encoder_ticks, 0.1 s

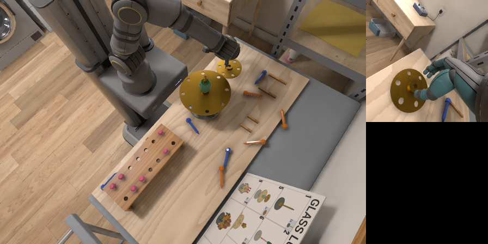R joints -9 16 28 121 47 36 -98, 312 302 68, -1 1 -100, -11 99 1, 43, tips 13 12 105, 20 67 105, 5 67 105. Torso joints 524. Base. Camera 573 -227 804, -30 24 -92, 77 64 -8
1943,2229,2366,3422,2582,2453,934,43,13,12,105,20,67,105,5,67,105,524,0,0,2048

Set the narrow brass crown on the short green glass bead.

1942,2235,2366,3424,2583,2443,930,42,13,11,104,20,66,105,5,67,105,524,0,0,2048
